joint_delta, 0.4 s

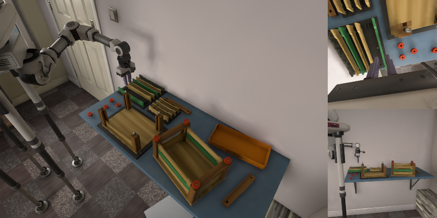R joints -58 103 90 112 78 85 7, 696 6 151, 0 0 -100, -87 -49 0, 20. Torso joints 621. Base. Camera 581 -984 873, 24 67 -70, 94 -33 1

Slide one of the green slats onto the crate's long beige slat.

R498457568496567455511500
